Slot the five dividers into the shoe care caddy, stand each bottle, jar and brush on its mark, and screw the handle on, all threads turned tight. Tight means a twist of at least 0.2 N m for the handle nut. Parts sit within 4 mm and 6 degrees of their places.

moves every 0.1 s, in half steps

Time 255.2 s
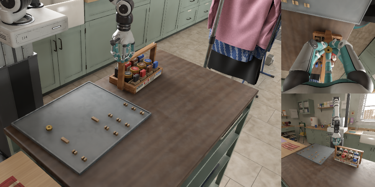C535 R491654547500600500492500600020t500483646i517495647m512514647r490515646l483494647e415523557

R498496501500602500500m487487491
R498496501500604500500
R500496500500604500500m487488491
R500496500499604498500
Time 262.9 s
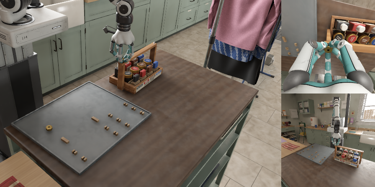C535 R491654547500600500600500504020t500483646i516494647m511514646r489515646l483495646e415524557

R499496498500604500500
R499496498500604500500
R499496498500602500500
R499496498499602498500
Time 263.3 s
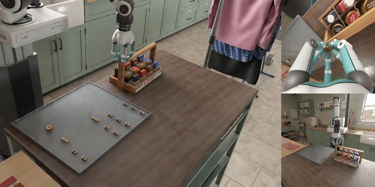C535 R491654547499600500573501432020t500483646i516494647m511514646r488515646l483495647e416524557

R498496496499604498500i485509491l516503491
R498496496499604498500
R498496496500604500500
R498496496500604500500
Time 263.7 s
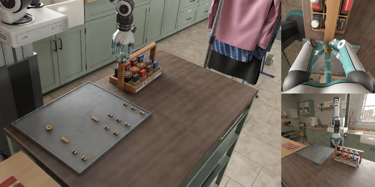C535 R491654547499600500504500400020t500483646i516494647m511515646r488515646l483494647e416524557

R498496496499602498500
R497496497499602498500
R497496497500604500500
R497496497500604500500
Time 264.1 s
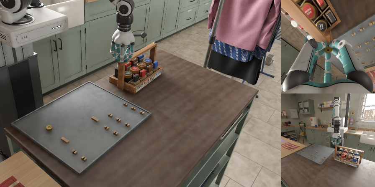C535 R492654547500600500440500420020t500483646i516494647m510515646r488515646l483494647e416524557

R497496497500604500500
R497496497500602500500t500509496i486508492m492490494r509490494l515503492
R497496499500576500500t500504498i494504496m496495497r504495497l507501496
R496496500497540499500t500499500i500499500m500499500r500500499l500499500
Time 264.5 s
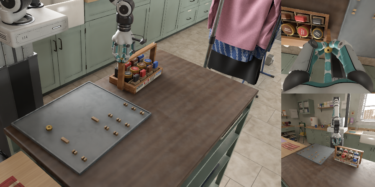C535 R492654547500600501401500487020t500483646i516494647m510515646r488515647l483494647e416524557

R496496500497514499500i501500500m500500499r500500499l499500500
R497496499500504500500i501500500m500501500r500501500
Rt500500499m500501499r500501500l500500499
Rt500498500i502500500m501502500r499501500l499499500
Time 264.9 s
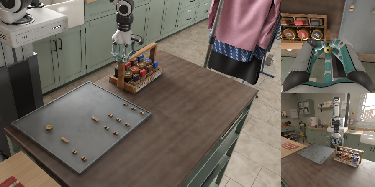C535 R492654547500600500400500494024t500481646i518493647m511516646r487516647l481494647e416524557

Rt500495500i504499500m503503500r498503500l497498500
R496498500500490500500t500496500m502503500l496498500
R496498500500452500500i503499500m501501500r499502500
R497498499500414500500r500501500
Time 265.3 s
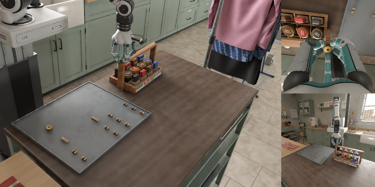C535 R491654547500600500402500479031t500477646i521492647m513519646r485519646l477492647e415523557

R498498501500398500500t500499500m501500500r501500500
R498498501500394500500i501500499r501500500l500501499
R496498500502394499500
R496498500502396499500
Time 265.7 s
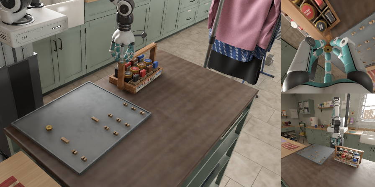C535 R492654547500600500446500416031t500476646i522492646m514519646r486519646l477493646e416524557

R497498499500396500500
R497498499500394500500
R497498499500394500500
R497498499500396500500
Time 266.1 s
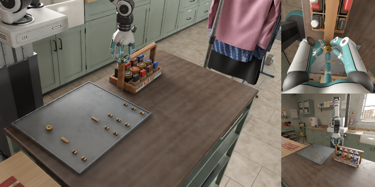C535 R492654547499600500523500403031t500476646i523492646m514519646r486519646l477493646e416524557

R497498499500396500500
R496498500500394500500
R496498500500394500500
R498498501500396500500
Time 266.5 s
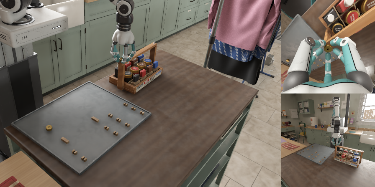C535 R491654547500600500586500448031t500476646i523492646m514519646r486519646l477493646e415523557

R498498501500396500500
R497498499500394500500
R497498499500394500500
R497498499500396500500
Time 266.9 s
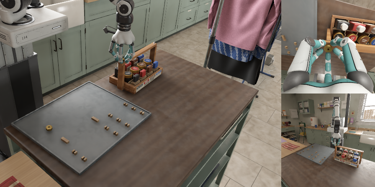C535 R492654547500600500597500525031t500476646i523492646m514519646r486519646l477493646e416524557

R496498500500396500500
R496498500500396500500
R497496499500396500500
R497496499500394500500
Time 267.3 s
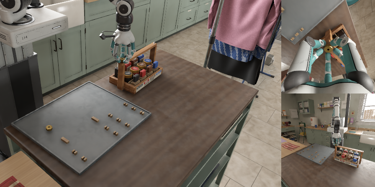C535 R492654547500600500551500586031t500476646i523492646m514519646r486519646l477493646e415523557

R497498499500394500500
R496498500500396500500
R496498502500396500500
R498498501500394500500
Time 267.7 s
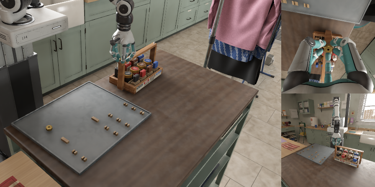C535 R491654547500600500474500596031t500476646i523492646m514519646r486519646l477493646e415523557

R497498499500394500500
R497498499500396500500t500504500i497502500m498497500r503497500l503501500
R496498500500398500500i496502500r503496500l504501500
R496498500500430500500t500504500m497497500r503496500
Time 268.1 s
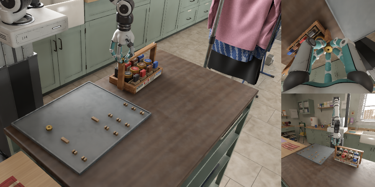C535 R492654547500600500413500549026t500479646i521493646m513517646r488517647l479494646e416524557

R497500499500480500500t500504500i496501500m497497500r503496500l504501500
R497500499501534497500t500504500i496501500m497497500r502498500l504501500
R497498499501576497500t500499500i496501500m500501500r500500499l504501500
R497498499500598500500t500501500i499500500m499499500r501497499l501500500
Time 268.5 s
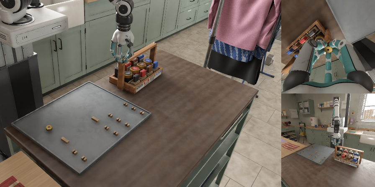C535 R491654547501600500423500563023t500481647i517494647m512516647r489517648l482494647e415523557

R497498499500604500500t500505498i495502497m496494497r504492496l506501497
R498498501500604500500t500510495i489504493m492489493r508487492l511503493
R497498499500602500500t500511494i485506491m490487491r510484490l515504491
R497498499500602500500l514504492
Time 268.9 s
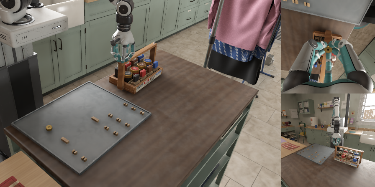C535 R491654547500600500489500599020t500483646i516493646m511514646r491516647l483495646e415524557

R497496499500604500500
R497496499500604500500i487506492r508485491
R497496499500604500500
R497496499500604500500
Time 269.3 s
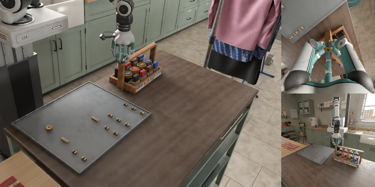C535 R491654547500600500563500578020t500483646i516493646m511514646r491516647l483495646e416524557

R499496498500602500500
R499496498499602498500
R499496498499604498500
R499496498500604500500
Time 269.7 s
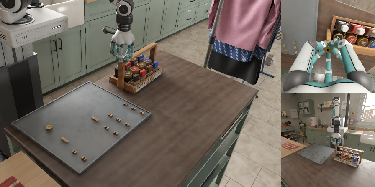C535 R491654547500600500599500511020t500482646i516493646m511514646r491516646l483495646e416524557

R499496498500604500500
R499496498500602500500i487508492r507484491l513503493
R497496499499602498500
R497496499499604498500
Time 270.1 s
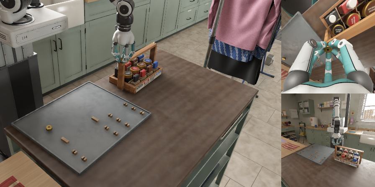C535 R491654547499600500579500438020t500482646i516493646m510514646r490515646l483494646e416524557

R497496499500604500500
R497496499500604500500
R497496499499604498500
R497496499499602498500
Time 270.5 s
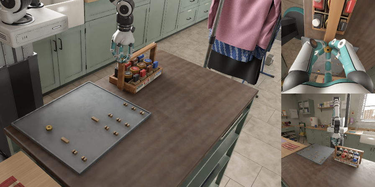C535 R492654547500600500512500401020t500482646i516493646m510514646r490515647l483494646e416524557

R497496499500602500500
R497496499500604500500
R497496499500604500500
R497496499499602498500
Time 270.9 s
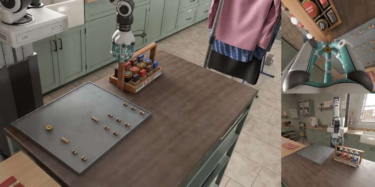C535 R492654547499600500438500421020t500482646i516494646m510514646r490515647l483494646e416524557

R497496499499602498500
R497496499500604500500t500511494i488506493m493488493l514505492
R497496499500590500500t500507497i493504496m496493496r505490495l508503496
R497496499500554500500t500501499i499501499m499499499r501498499l501500499
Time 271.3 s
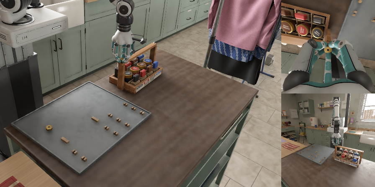C535 R492654547500600501401500483020t500482646i516494646m510514646r490516647l483495646e416524557

R497496499500524500500t500499500i501500500m500501500r500500499l500499500
Rr500500499l500499500
Rt500499500i501500500r500500499l500499500
Rt500499500m500501500r499500500l499499500
Rt500496500i503499500m502503500r498502500l497499500
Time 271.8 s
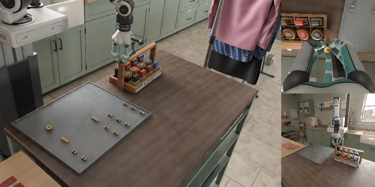C535 R492654547500600501400500494024t500480646i518493646m511516647r489518647l481494647e416524557

R496498500499498498500m503503499r498502500l496499499
R496498500499466498500m502502500l498499500
R496498502500424500500i502500500r499501500
R498498501500402500500i502500500
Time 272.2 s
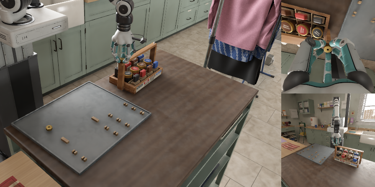C535 R492654547500600500406500467031t500477646i520492646m513519646r487520647l478492646e415523557

R497498499500398500500i502500500m501500500
R497498499500398500500l499500500
R497498499500398500500t500499500
R496498500500398500500
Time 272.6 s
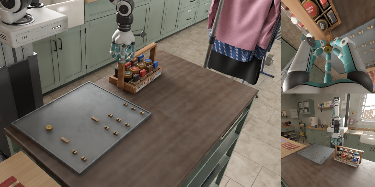C535 R492654547500600500456500410031t500476646i522492646m514519646r487520647l477492647e416524557

R496498500500398500500
R497498499500398500500
R497498499500400500500
R497498499500400500500
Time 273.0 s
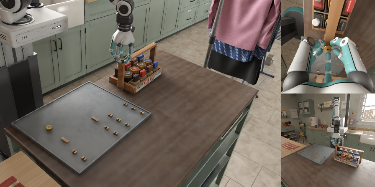C535 R492654547500600500531500405032t500476646i522492646m514519646r487520647l477492647e416524557

R497498499500398500500
R498498501500398500500
R496498502500398500500
R496498500500398500500
